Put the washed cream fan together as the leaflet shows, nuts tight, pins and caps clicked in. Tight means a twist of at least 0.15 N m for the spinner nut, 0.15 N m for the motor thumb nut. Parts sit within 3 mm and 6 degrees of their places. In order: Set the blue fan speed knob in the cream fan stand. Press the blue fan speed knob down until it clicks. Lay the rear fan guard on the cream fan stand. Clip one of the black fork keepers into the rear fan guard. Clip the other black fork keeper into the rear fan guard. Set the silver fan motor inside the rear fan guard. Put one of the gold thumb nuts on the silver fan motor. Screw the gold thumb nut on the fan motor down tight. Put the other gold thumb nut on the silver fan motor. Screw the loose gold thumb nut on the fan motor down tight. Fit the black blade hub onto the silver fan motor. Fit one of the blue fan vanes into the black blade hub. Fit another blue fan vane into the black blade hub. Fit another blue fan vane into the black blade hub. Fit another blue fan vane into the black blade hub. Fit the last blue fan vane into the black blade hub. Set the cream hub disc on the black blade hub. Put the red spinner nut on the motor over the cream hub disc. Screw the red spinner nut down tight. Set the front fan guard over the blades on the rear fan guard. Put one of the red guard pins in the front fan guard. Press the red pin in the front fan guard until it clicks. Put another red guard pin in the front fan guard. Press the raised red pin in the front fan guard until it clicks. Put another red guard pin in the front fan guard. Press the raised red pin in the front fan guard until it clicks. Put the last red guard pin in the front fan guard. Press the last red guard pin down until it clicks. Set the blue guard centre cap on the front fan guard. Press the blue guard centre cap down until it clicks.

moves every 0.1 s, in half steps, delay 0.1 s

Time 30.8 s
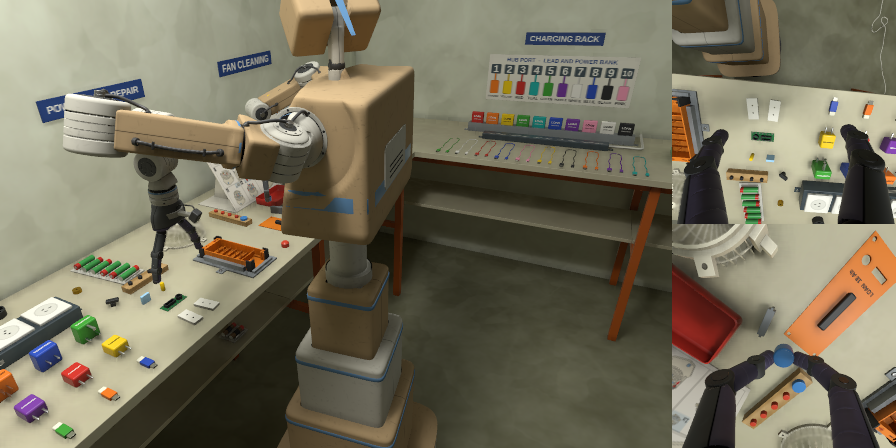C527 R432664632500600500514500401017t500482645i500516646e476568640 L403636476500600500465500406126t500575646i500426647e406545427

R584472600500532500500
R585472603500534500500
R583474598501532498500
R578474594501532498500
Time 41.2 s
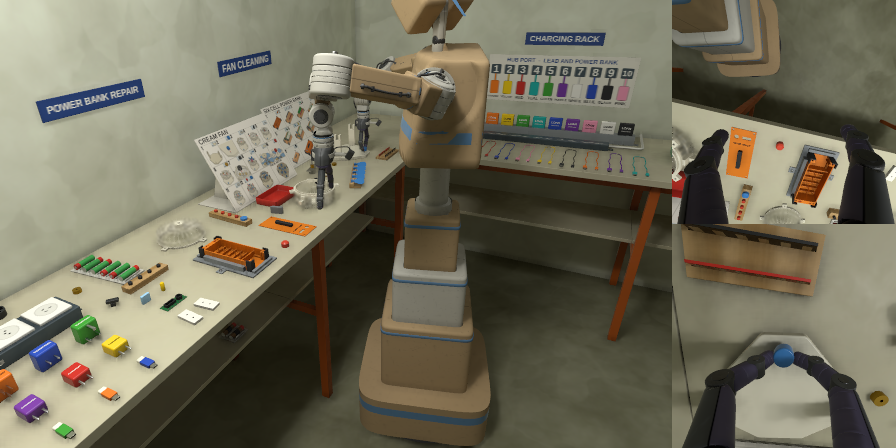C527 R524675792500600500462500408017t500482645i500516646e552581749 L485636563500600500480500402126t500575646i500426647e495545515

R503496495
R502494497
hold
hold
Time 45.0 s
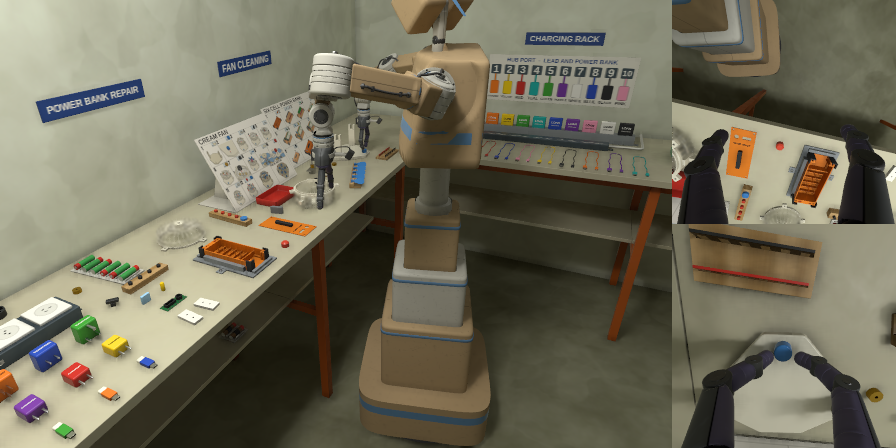C527 R525673791500600500462500408022t500481646i500519646e554578751 L485636563500600500480500402126t500575646i500426647e495545515

Rt500504500i500496500
Rt500504500i500496500
Rt500504500i500496500
Rt500504500i500496500
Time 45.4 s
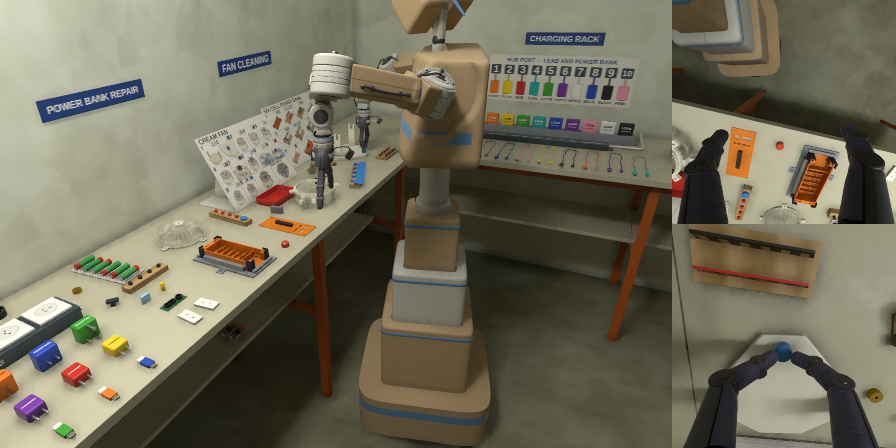C527 R525673791500600500462500408014t500485646i500515646e555578751 L485636563500600500480500402126t500575646i500426647e495545515

Rt500504500i500496500
Rt500504500i500496500
R503496495t500504500i500496500
Rt500504500i500496500
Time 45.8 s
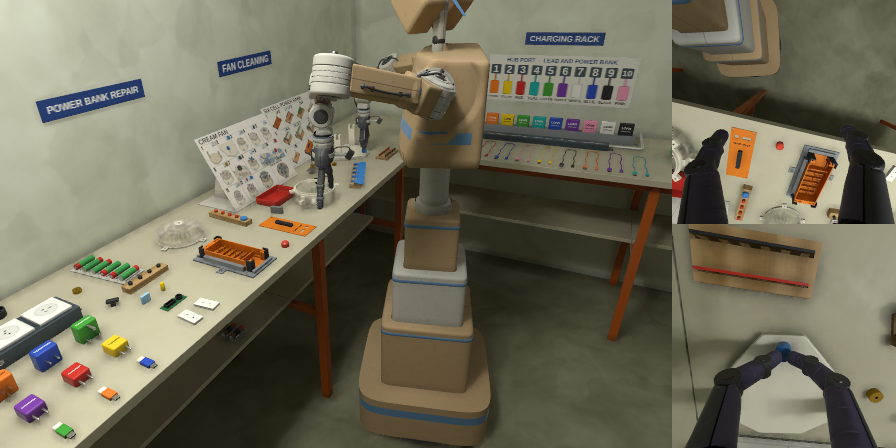C527 R525673791500600500462500408003t500490646i500510646e554578751 L485636563500600500480500402126t500575646i500426647e495545515

R505494496t500504500i500496500
Ri500496500
Rt500504498i500493497
R502500497t500515492i500477487
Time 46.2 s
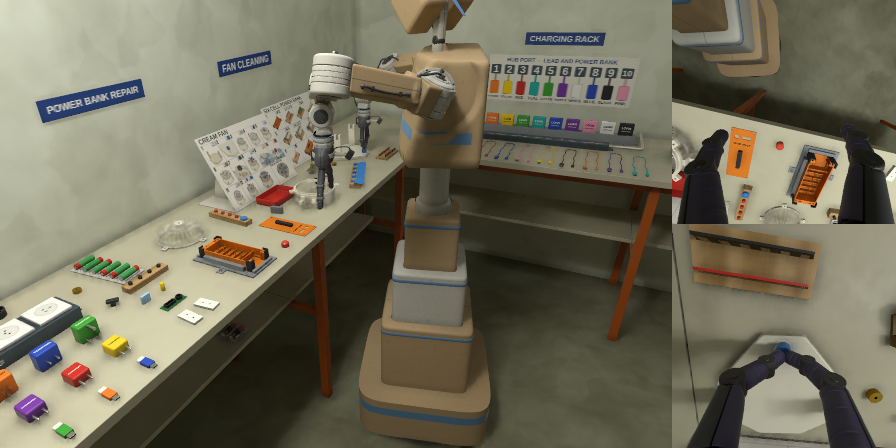C527 R525673791500600500462500408000t500493646i500508647e555578751 L485636563500600500480500402126t500575646i500426647e495545515

R502506497t500509496i500486493
R503510495t500503499i500496498
R503512495t500501500i500497499
Rt500513493i500479489
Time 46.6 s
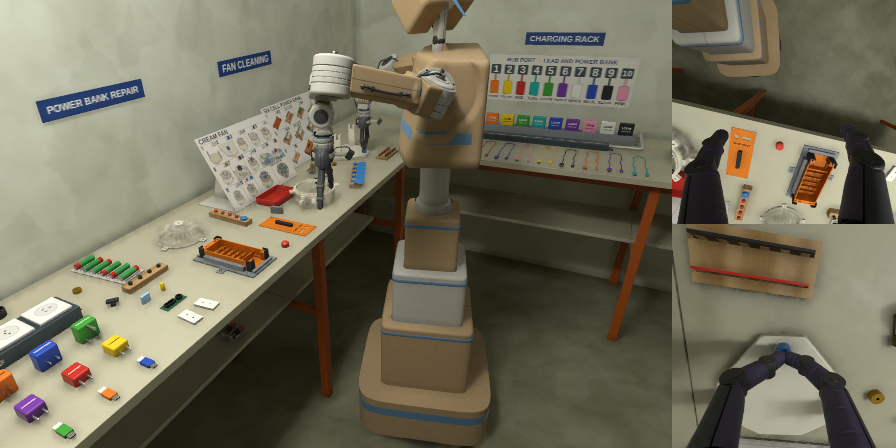C527 R525674791500600500462500408000t500495645i500506646e554579751 L485636563500600500480500402126t500575646i500426647e495545515

R503512495t500524485i500465476
Rt500529481i500458468
hold
R502512497
hold
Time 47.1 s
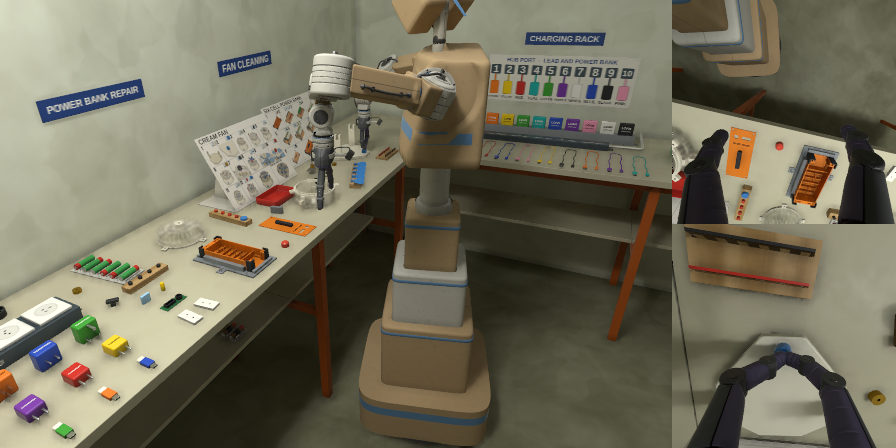C527 R525674791500600500461500408000t500496644i500506645e554579750 L485636563500600500480500402126t500575646i500426647e495545515

hold
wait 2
R503496499t500527482i500460470
R502494497t500517489i500471481
R504488498t500500498i500493496
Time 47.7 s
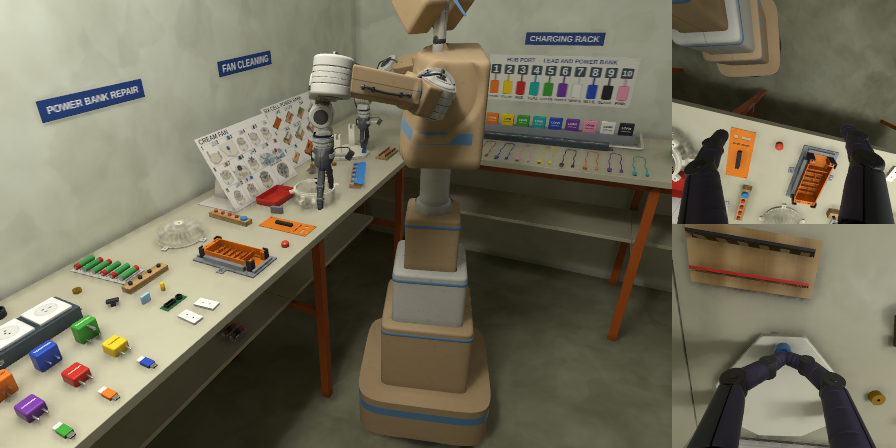C527 R525674791500600500462500408000t500496644i500506645e553580750 L485636563500600500480500402126t500575646i500426647e495545515

R506478494t500488502i500509501
R504466493t500489502i500510502
R503460495i500510502
R502460497
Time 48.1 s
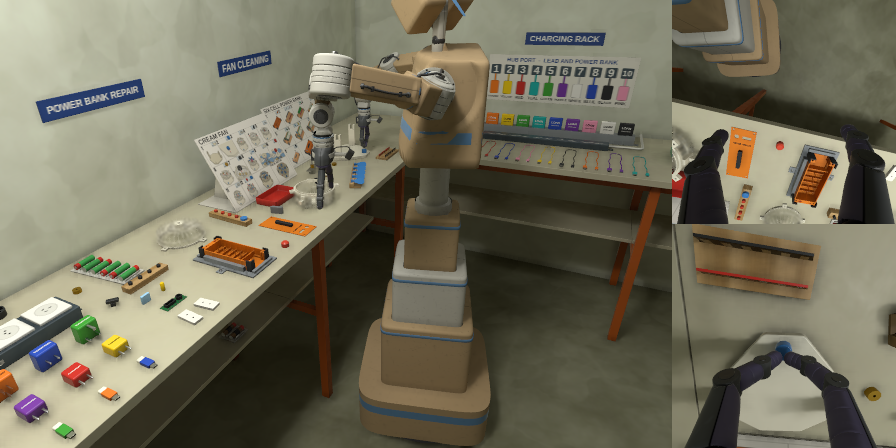C527 R525671791500600500462500408006t500487645i500510645e556576752 L485636563500600500480500402126t500575646i500426647e495545515

R502464497
R503476495t500499500
hold
hold
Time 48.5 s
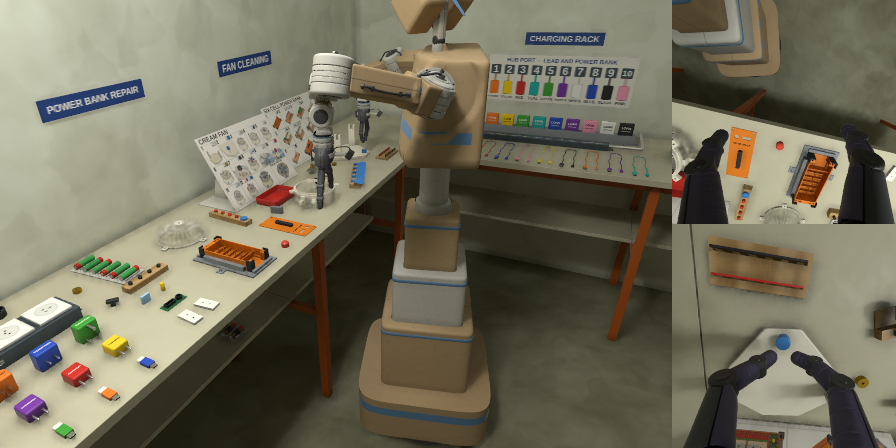C527 R525664791500600500462500408015t500484646i500516647e558572753 L485636563500600500480500402126t500575646i500426647e495545515

hold
Rt500496501i500505501
Rt500474504i500526504
Rt500443498i500558498
Rt500430486i500574485
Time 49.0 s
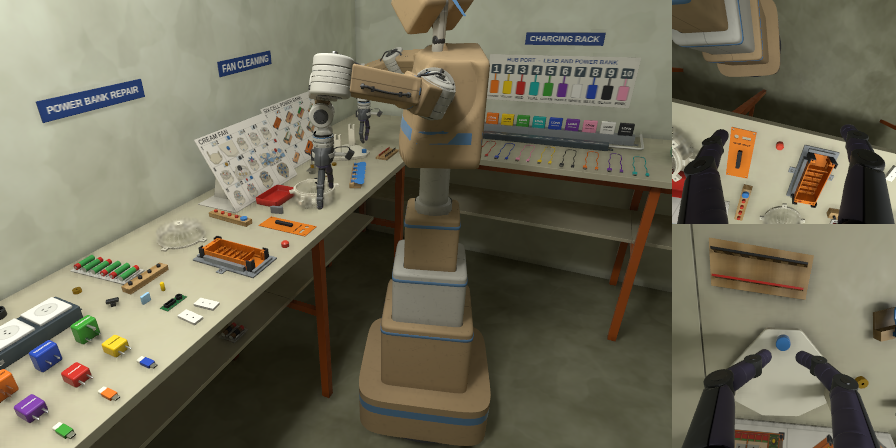C527 R525664791500600500462500408042t500470649i500528650e558572753 L485636563500600500480500402126t500575646i500426647e495545515

Rt500440477i500565477
Rt500465480i500539480
Rt500486489
Rt500494495
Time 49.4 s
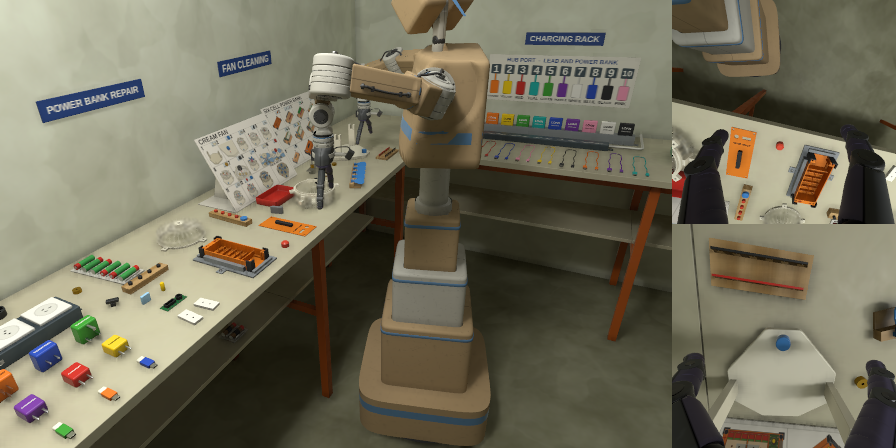C527 R525664791500600500462500408126t500405633i500599631e558572753 L485636563500600500480500402126t500575646i500426647e495545515

Rt500496495
Rt500498497
R496496482500496500500t500501500i500497502
R487496458500488500500t500510507i500483512
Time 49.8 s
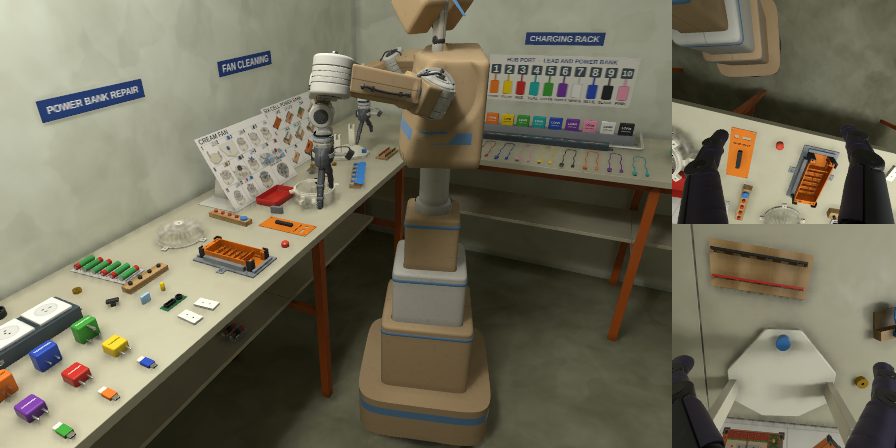C527 R525664791500600500462500408126t500399627i500602629e558572753 L485636563500600500480500402126t500575646i500426647e495545515

R476494429500478500500t500504503i500495504
R466494402500470500500t500514509i500479512
R459494387500466500500t500502502i500498501
R456494383500464500500t500510506i500484507
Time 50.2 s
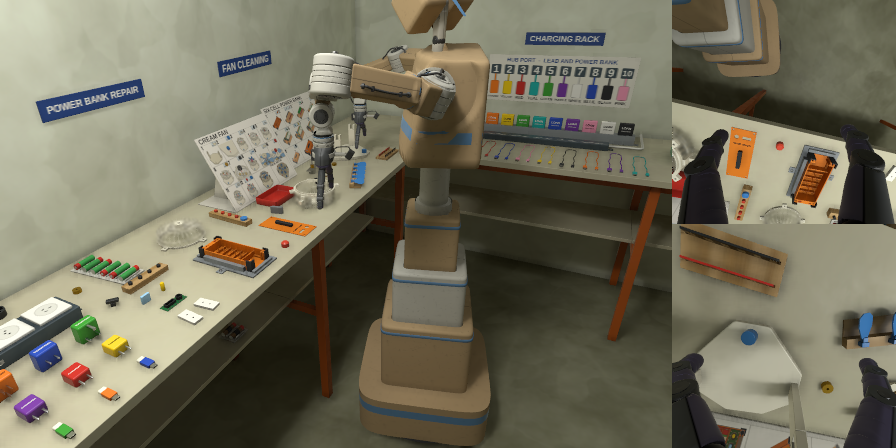C527 R520664778500600500475500403126t500406632i500592637e563570755 L485636563500600500480500402126t500575646i500426647e495545515

R454494379497462501500t500492495i500512492
R457494381498464499500i500512492e454492483
R457494381498464499500
R455494380500462500500
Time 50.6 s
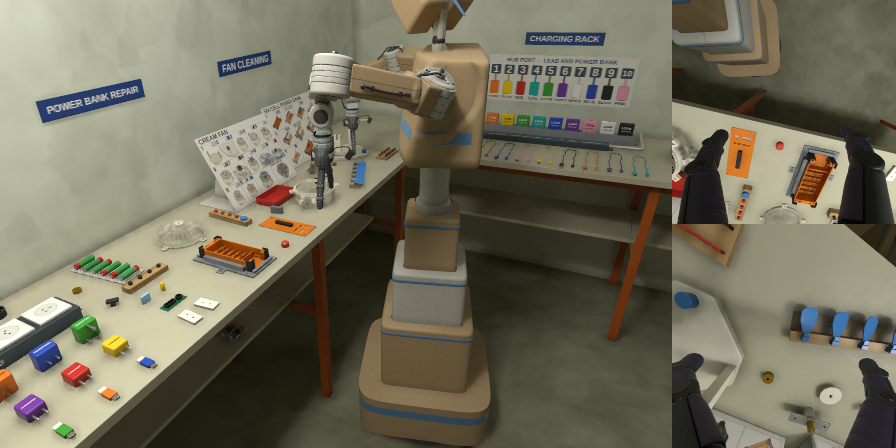C527 R509663751500600501504501400126t500405631i500594635e558569753 L485636563500600500480500402126t500575646i500426647e495545515

R458496384497464501500
R457494381497464501500
R455494380498462499500
R455494380500462500500
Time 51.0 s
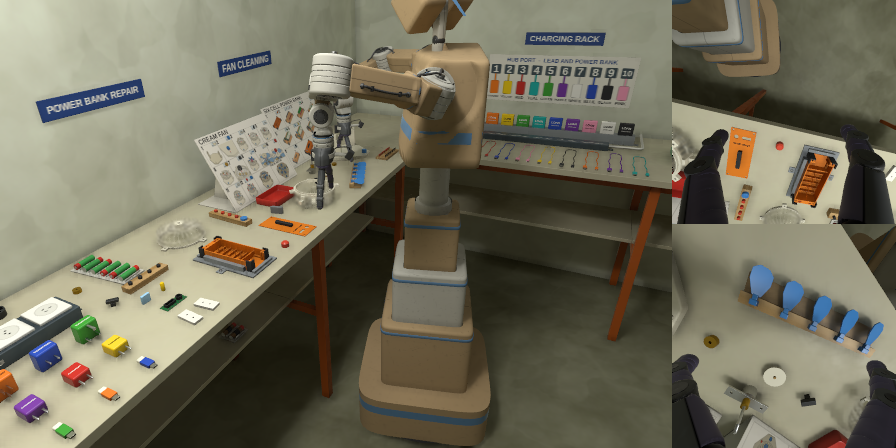C527 R501663731500600500527500404126t500403630i500597632e546569747 L485636563500600500480500402126t500575646i500426647e495545515

R458496384500464500500
R458496384499464502500e427498426
R456494383499464502500
R456494383500464500500e431488403
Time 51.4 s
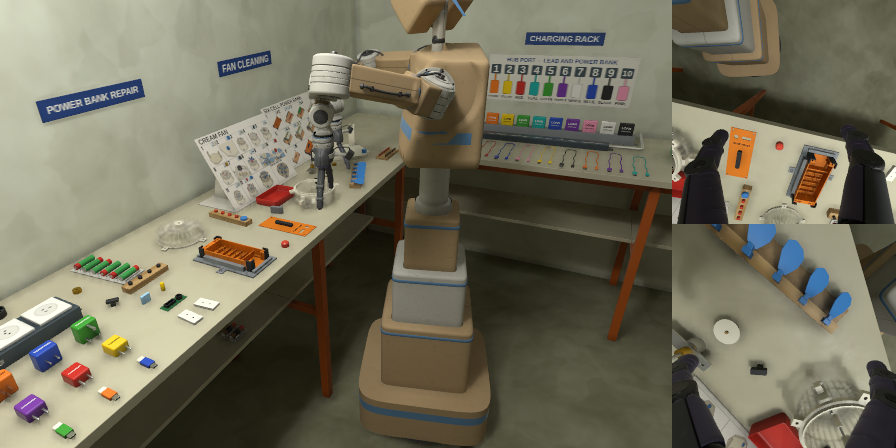C527 R490663703500600501555501416126t500403630i500597632e530570734 L485636563500600500480500402126t500575646i500426647e495545515

R456496383498464499500e438488395
R456494387500464500500e448490390
R459494387499464502500
R459494389499464502500
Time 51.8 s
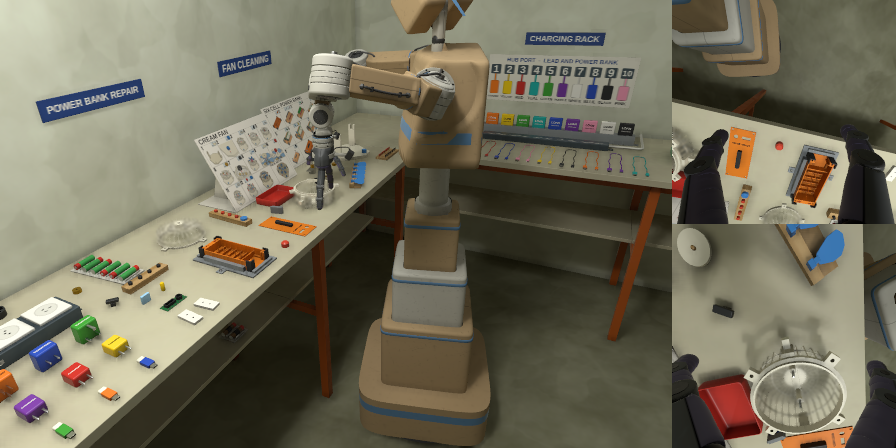C527 R481662682501600501572500431126t500403630i500597632e517568713 L485636563500600500480500402126t500575646i500426647e495545515

R466496402499468502500
R474496425499476502500
R485496454499486502500
R493496480
